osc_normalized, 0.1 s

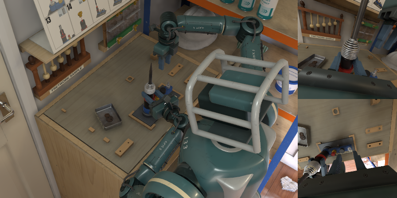R 453 -309 1074, -1 0 -100, 2 -100 0, 36. L 431 -178 1027, 96 -26 -9, -26 -97 1, 35. Base. Camera -122 599 2101, 38 -53 -76, -79 -61 4

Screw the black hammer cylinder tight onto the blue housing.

[0.000, 0.000, 0.000, 0.000, 0.000, 0.000, 0.35, -0.010, -0.003, 0.006, 0.002, 0.001, -0.267, 0.53, 0.000, 0.000, 0.000]
